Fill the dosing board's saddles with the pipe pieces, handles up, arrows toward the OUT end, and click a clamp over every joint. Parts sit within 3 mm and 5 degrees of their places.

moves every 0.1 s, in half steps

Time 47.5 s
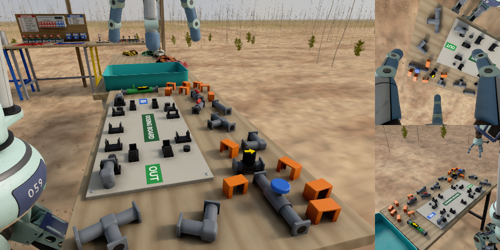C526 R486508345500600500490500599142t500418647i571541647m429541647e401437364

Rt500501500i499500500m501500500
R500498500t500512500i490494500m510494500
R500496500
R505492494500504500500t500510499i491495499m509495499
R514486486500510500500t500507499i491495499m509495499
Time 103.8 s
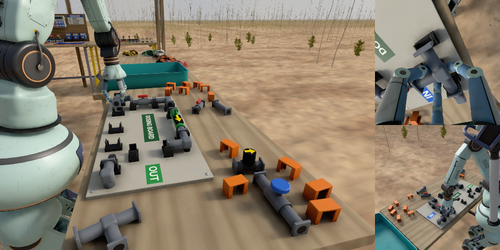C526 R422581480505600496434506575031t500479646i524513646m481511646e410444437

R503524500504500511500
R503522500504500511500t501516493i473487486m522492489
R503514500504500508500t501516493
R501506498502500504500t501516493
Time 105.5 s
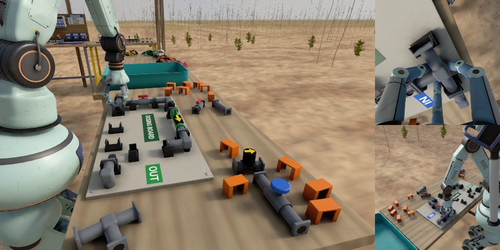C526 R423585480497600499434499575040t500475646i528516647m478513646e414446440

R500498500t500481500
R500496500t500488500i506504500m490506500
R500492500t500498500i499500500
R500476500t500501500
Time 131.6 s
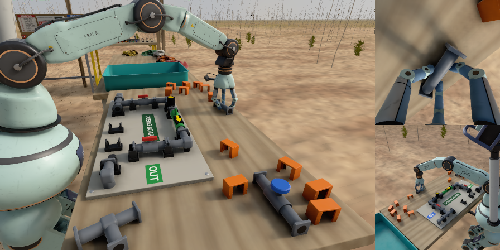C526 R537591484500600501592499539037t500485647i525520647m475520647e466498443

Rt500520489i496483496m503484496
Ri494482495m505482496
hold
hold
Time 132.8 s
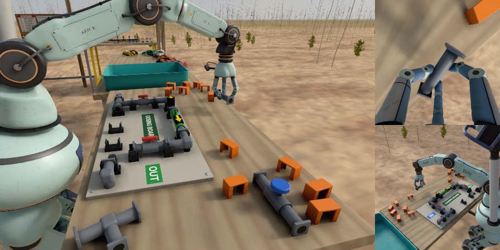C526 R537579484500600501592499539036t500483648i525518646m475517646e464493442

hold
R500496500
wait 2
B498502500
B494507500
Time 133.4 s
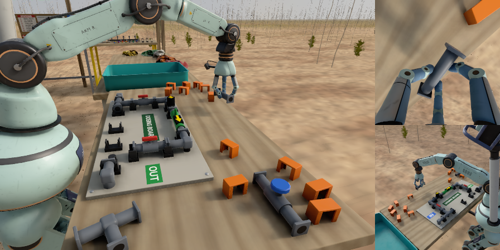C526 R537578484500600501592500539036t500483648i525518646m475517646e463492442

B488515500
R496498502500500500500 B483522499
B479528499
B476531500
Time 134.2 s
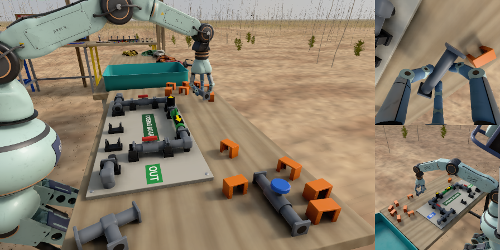C526 R511577494500600501592500538036t500483648i525518646m475517646e438492453

B489515500
B495507500
hold
hold
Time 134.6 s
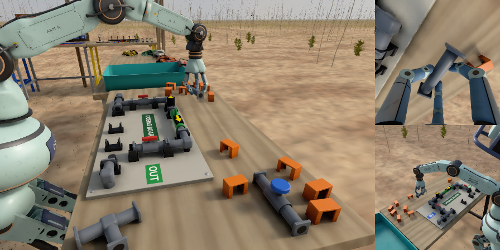C526 R507577497500600501592500538036t500483648i525518646m475517646e433492455

hold
hold
R499496502
R498490499
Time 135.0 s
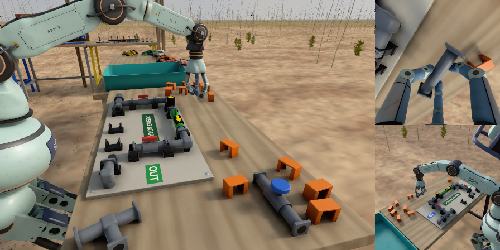C526 R507577496500600501592500538036t500483648i525518646m475517646e433492455

R494476492
R485462480
R465454458502502501500
R445452434500504503500
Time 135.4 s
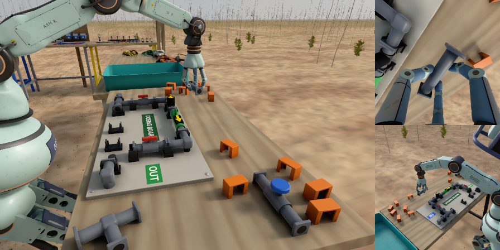C526 R503570492500600501593500538036t500483648i525518646m475517646e430482452

R432458415500506503500
R424468406500506503500
R420478402502504504500
R420484402501504506500
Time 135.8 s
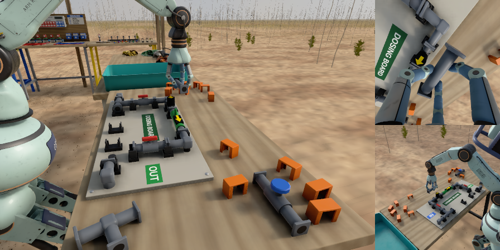C526 R487563473499600503594500534036t500483648i525518646m475517646e417460440

R421490401499506504500
R421494401499506504500
R420496402499506504500
R420500400499506504500
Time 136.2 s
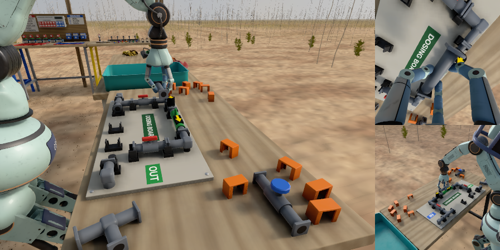C526 R472561454497600503595502531036t500483648i525518646m475517646e404447430

R420504400501506506500
R420508400
R420512402499504504500
R421516404499506504500
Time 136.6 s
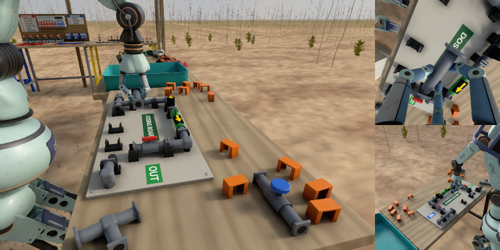C526 R452563430495600504596504527036t500483648i525518646m475517646e392440423

R427524406499506504500
R434534414499504504500
R450540438
R471542460499502502500
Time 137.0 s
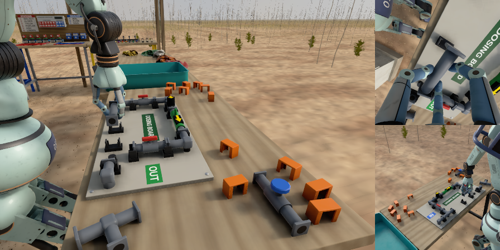C526 R437569412493600505597506524036t500483648i525518646m475517646e388438419

R487536481
R497526495
R500514500
hold
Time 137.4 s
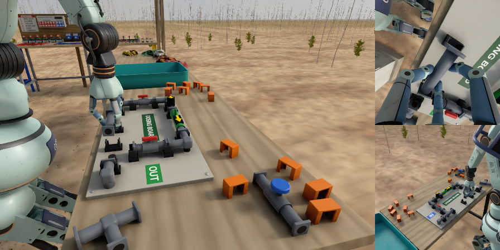C526 R436575410492600505597506523036t500483648i525518646m475517646e393440418

hold
hold
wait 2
R506506502495500506500
R509512505490498510500
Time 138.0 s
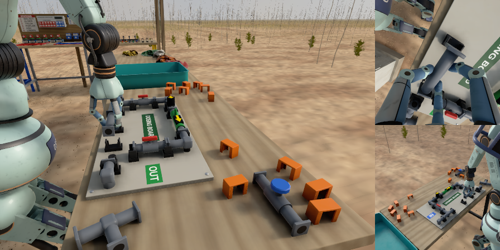C526 R436575410492600504597507523036t500483648i525518646m475517646e394441418

R511518506490498512500
R509518505491498511500
R507512501495500506500
R506506499
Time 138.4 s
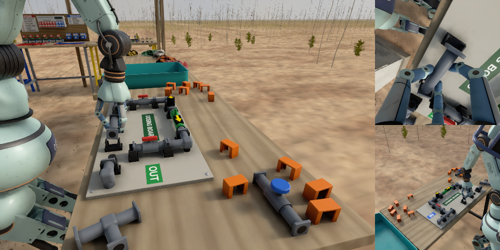C526 R438579411483599497596517523036t500483648i525518646m475517646e401444419

R503502500504500495500
R501502498508500491500
R498504499510500488500
R497506500513500487500
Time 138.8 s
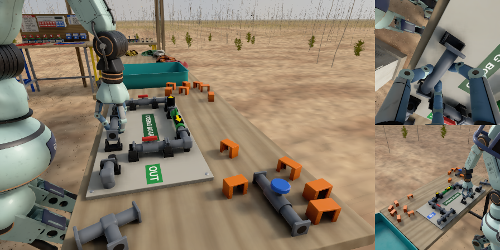C526 R438580411488599500596512524036t500483648i524517646m475516646e400443418

R497504500513500487500
R497504503509500489500
R497504503504500493500
R497506503498500496500
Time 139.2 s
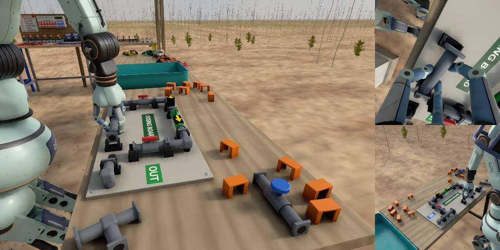C526 R437581411497600508597501524036t500482648i524517646m475516646e398442417

R497512503495500496500
R497520503493500496500
R499518502493500496500
R499512502493500496500
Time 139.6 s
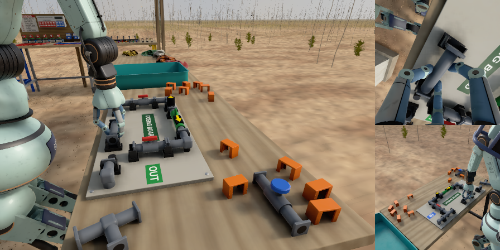C526 R437584412499600503597500524036t500482648i524517646m475516646e400443418

R500506500
R500502500
hold
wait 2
Rt500501499i500498500m500499500
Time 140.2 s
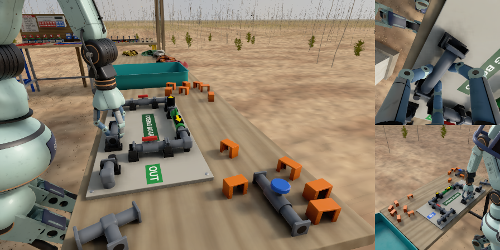C526 R437585412500600501597500524036t500482648i524517646m475516646e400443418

R503500500t500499500i499500500m501500500
Rt500498500i502501500m498501500
Rt500497500i504502500m496502500
R502500501t500486499i510504500m490505500
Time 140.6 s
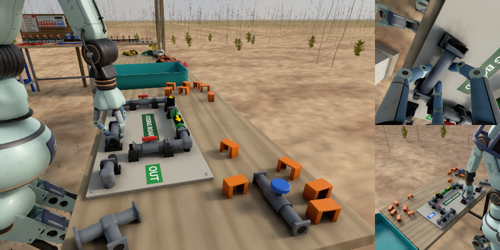C526 R437585412500600501597500524043t500478648i527519646m472518646e400443418

R504500501t500475497i517507500m484508500
Rt500482498i512504500m489505500
Rt500492499i504500500m497500500
R500496500t500501500i497497500m504497500
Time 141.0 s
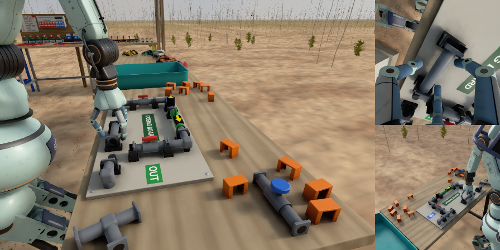C526 R438585412500600501597500524072t500458646i539523646m461523647e400444418

R500490500
R500472500i497498500
R500454497500502500500
R502444488500506500500
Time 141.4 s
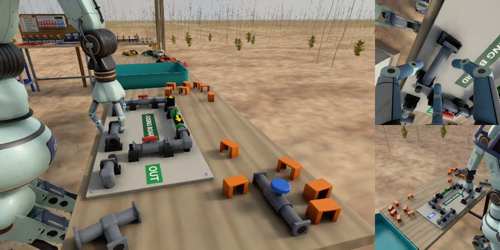C526 R438579412500600501597499523065t500459646i535521647m465521647e394441419

R506444474500510500500
R516448446500522500500
R522458420499532502500
R528466401499540502500
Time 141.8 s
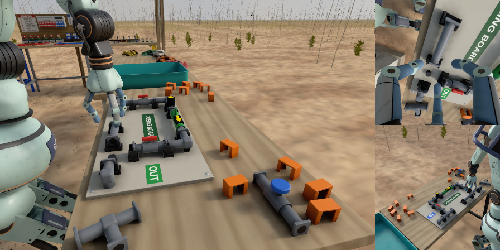C526 R441568401500600501600499508065t500459646i535520647m465520647e387438416

R530476392499544502500
R529484389499544502500
R529490389499544502500
R531496388499546502500
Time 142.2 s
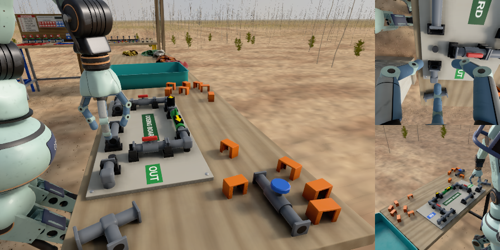C526 R448563374500600502596501471065t500459646i535520647m465520647e393440408

R531500388497546500500
R529504389497544500500
R528506391497544500500
R528512391498544499500
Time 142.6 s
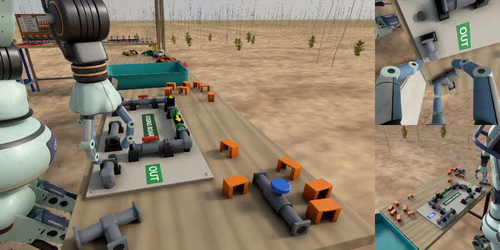C526 R454564350499600501581501441065t500459646i535520647m465520647e402446396

R529518389498544499500
R529528396499542502500
R525536407497538500500
R521542431497528500500
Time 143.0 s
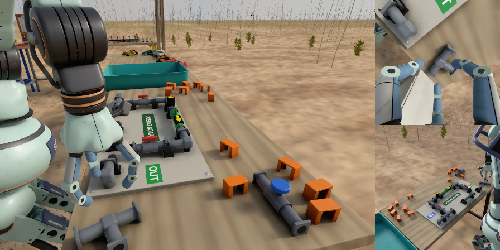C526 R460571328499600501559502419065t500459646i535520647m465520647e410456381

R513542459498516499500
R507536482498506499500
R501524496498502499500
R499514502
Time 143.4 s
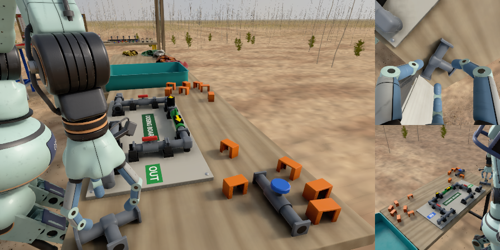C526 R461578324499600501555501416065t500459646i535520647m465520647e414462375

R500506503
R502502501
hold
hold
R500510500t500505500i496497500m504497500
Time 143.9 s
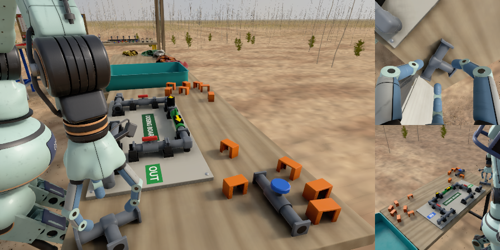C526 R461578324500600501555501417065t500459646i535520647m465520647e414462375

R500520500
R502532501i496498500m504497500
R502540501498500499500t500505500i495498500m504497500
R500542500i496498500m504498500
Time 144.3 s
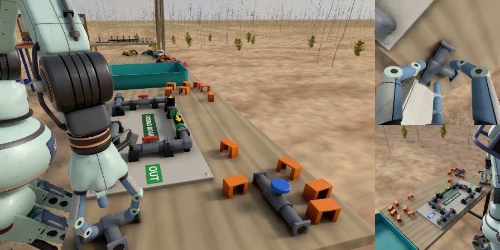C526 R461583325500600501555501417056t500464646i531518647m469518647e416465374

R500538500t500504500i496498500m504498500
R500528500t500504500i496497500m505498500
R501516498t500504500i496497500m504498500
R500508500t500504500i496497500m504498500
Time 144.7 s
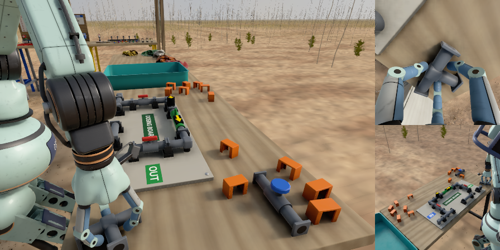C526 R461591324500600500555500417043t500470646i526515647m475515647e418468372

Rt500505500i496498500m504497500
Ri496498500m504497500
Rt500499500i495497500m504497500
Ri495497500m500500499
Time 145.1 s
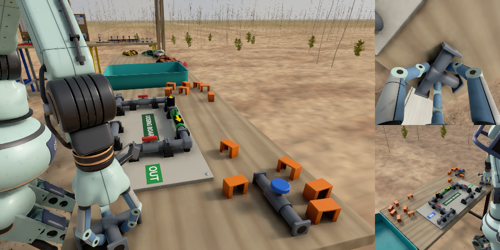C526 R461591325500600500555500417037t500472647i522513647m477513647e418469372

Ri495497500
Ri499499499m501499499
Rt500509497i491494495m511494496
Rt500517494i483489490m520488491
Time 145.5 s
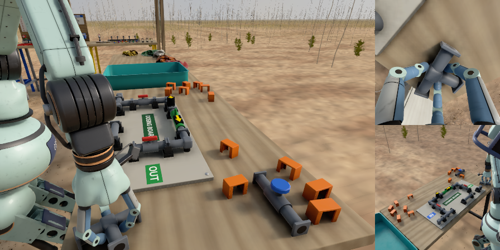C526 R461591325500600500555500417034t500471647i519512646m479512646e418469372

Rt500521491i477486486m524486487
hold
R500496500
R500490500m521485487
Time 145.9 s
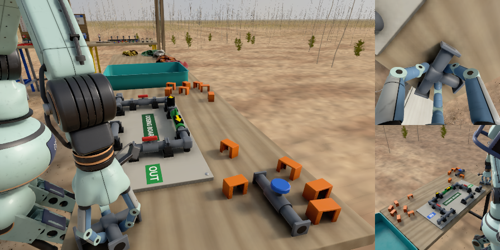C526 R461591325500600500555500417031t500473646i518511646m481512646e418468372

R499472502500498500500i479486487
R496452507500494500500
R492432525501486498500
R488418542501476498500
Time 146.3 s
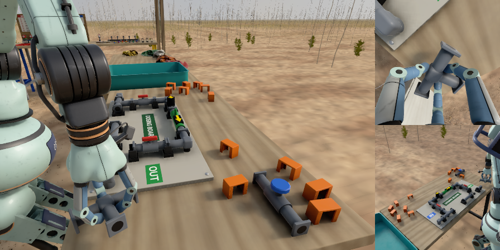C526 R460579328501600501561500421031t500473646i518511646m481512646e414462376

R483422561500464497500
R477434577500454497500
R477450585501450496500
R476462589501446496500i480486488m521484488
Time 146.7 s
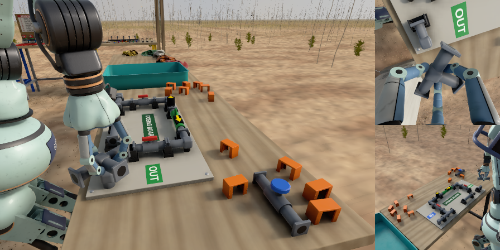C526 R455566345504600501585497447031t500473646i518511646m481512646e405449390

R474474590500446497500
R473482592498444496500
R473490595499444494500
R475498593499446494500
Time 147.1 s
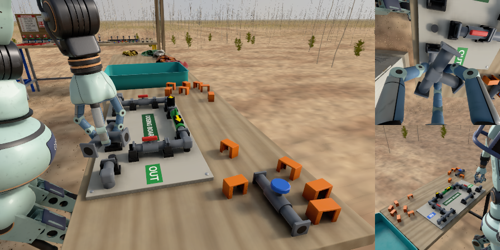C526 R450562365508600502599493486031t500473646i518511646m481512646e395442403

R476510589498446496500
R478522580498450496500m521483487
R483532558500464497500
R489536538500478497500
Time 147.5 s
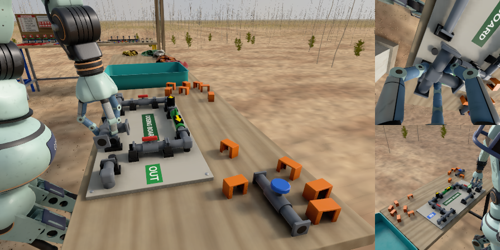C526 R446568380510599503598490518031t500473646i517511646m480511646e391439409

R496532517500490500500
R498526506
R500514500
R500504500501500498500i481485489
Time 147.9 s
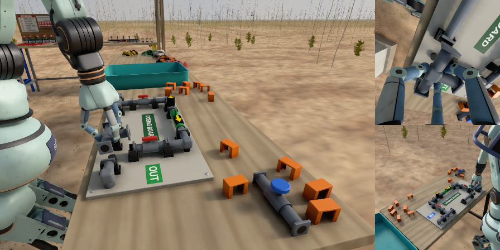C526 R445572382510599503597490521031t500473646i517510646m480511646e394441409

hold
hold
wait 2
Ri481486488m520483487
R501498498
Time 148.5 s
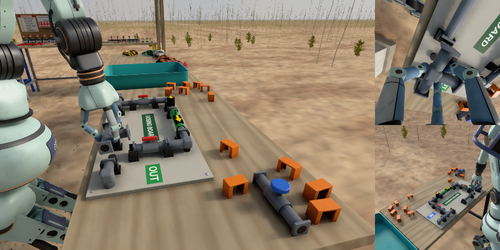C526 R445572382510599503597489521031t500472646i518510646m480511646e394441409

hold
hold
hold
R502504501494500498500
R503508505488500495500
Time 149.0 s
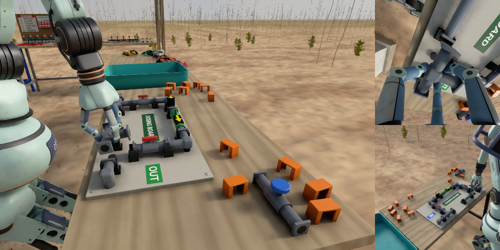C526 R446573382511599502597489521031t500472646i517510646m480511646e394440409

R504510508485500493500i482485488m520483486
R500514510486500491500
R500514510493500489500
R496514507502500491500
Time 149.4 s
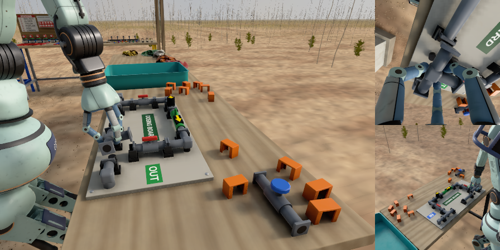C526 R446575383516599493597486522031t500472646i518509646m481510645e394440411

R494514501509498495500
R495512496515498497500
R496510492515498497500
R496508492511498499500
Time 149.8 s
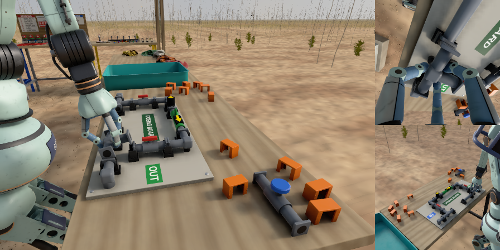C526 R445578383520598502596480521031t500472646i518509646m481510645e396442408

R499506494509498505500
R501504496507500511500i483486489m519483487
R501506496504500514500
R503508497503498513500
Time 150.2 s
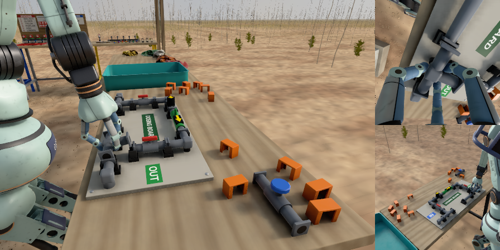C526 R445579383514599508597485521031t500471646i518509646m481510645e399443405

R504512498500498510500
R504514498498500509500
R506516499494500511500
R504518501491500511500
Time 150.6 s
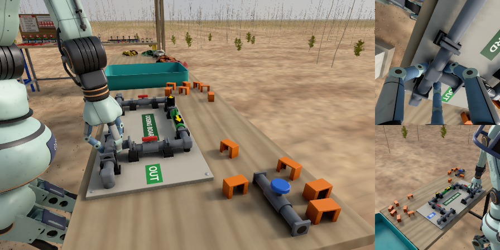C526 R445582383506600506597493521031t500471646i518509646m481510645e403446405

R504516501491500511500
R504512501492500509500
R503506500495500506500m518483488
hold
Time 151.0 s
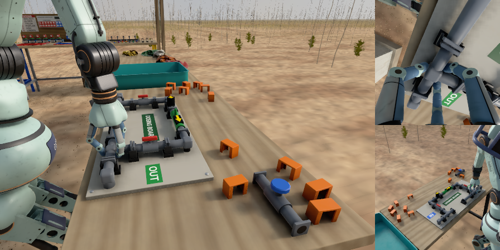C526 R446585383499600501598501521031t500471646i518509646m481510645e407448405

R500500500
hold
hold
Rt500511496i491493495m509491495
R501498498t500501500i500500501m501500500
